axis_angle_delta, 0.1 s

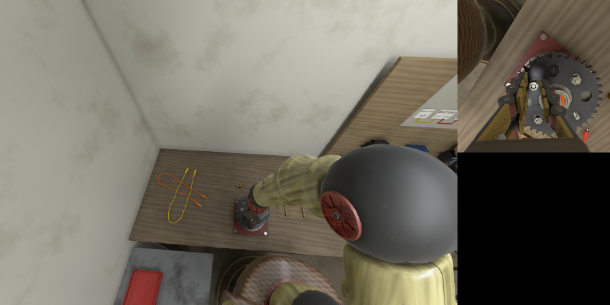R 284 195 139, -1 -1 -100, 58 82 -1, 18. Base. Camera 42 219 975, 53 20 -82, 35 -94 0

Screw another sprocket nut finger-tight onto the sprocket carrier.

position: 0.0 0.0 0.0; rotation: 0.01 0.01 1.00 29.0
base: 0.0 0.0 0.0
